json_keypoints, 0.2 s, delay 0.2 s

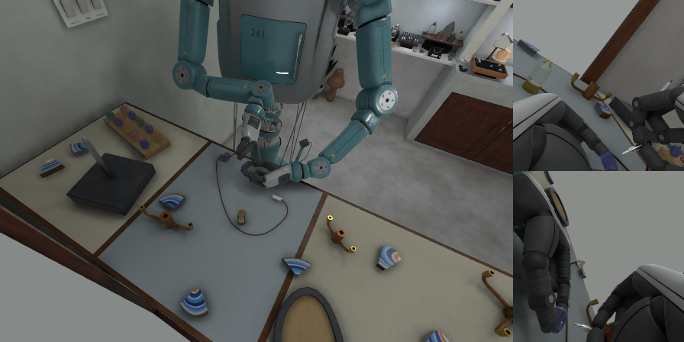R 433 -26 884, 50 -37 -79, 87 23 44, 0, tips 18 36 106, 19 53 108, 6 43 67. L 435 9 853, -28 -95 -16, -96 28 0, 9, tips 16 -29 125, 16 -63 126, 6 -44 64. Base. Camera 895 113 1415, -63 -10 -77, -23 97 6
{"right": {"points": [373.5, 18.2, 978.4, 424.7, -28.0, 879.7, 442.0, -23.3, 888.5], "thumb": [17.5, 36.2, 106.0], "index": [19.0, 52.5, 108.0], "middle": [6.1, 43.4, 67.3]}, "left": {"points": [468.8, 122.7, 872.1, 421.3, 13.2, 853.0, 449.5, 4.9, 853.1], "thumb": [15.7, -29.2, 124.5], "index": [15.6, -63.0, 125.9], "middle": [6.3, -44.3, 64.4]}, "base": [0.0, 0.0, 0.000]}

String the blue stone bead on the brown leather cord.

{"right": {"points": [372.4, 23.9, 969.1, 424.1, -23.0, 871.0, 441.5, -18.2, 880.0], "thumb": [17.8, 38.8, 104.9], "index": [19.4, 50.6, 106.8], "middle": [6.0, 43.4, 67.1]}, "left": {"points": [468.4, 123.0, 872.1, 425.6, 12.2, 852.7, 444.8, 6.6, 852.7], "thumb": [17.2, -37.2, 122.5], "index": [16.6, -55.1, 123.9], "middle": [6.2, -44.3, 64.2]}, "base": [0.1, 0.0, 0.000]}
